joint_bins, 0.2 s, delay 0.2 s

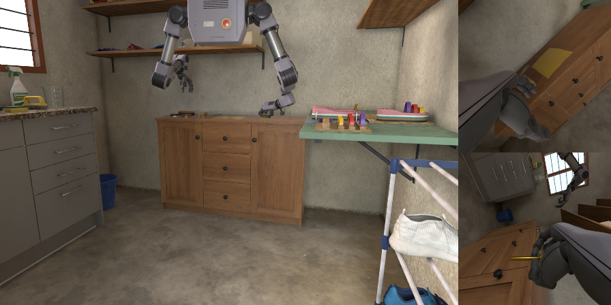R joints -12 24 93 92 -55 -126, 409 -240 842, 64 25 -73, -1 95 32, 0, tips 15 37 108, 22 55 109, 5 45 63, -12 43 56, -28 40 51. L joints -3 21 125 28 -83 -6, 440 300 1017, 0 0 -100, -94 34 0, 74, tips 15 -2 125, 25 -91 126, 5 -91 125, -11 -40 66, -27 -38 59. Torso joints 587. Base. Camera -1655 -261 1049, 97 12 -22, 13 -99 0

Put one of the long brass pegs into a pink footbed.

129 131 142 137 126 124 0 128 128 128 128 128 128 128 128 128 128 128 128 128 128 128 128 128 128 128 128 128 197 128 128 128 128 128 128 128 128 128 128 128 128 128 128 128 128 128 128 128
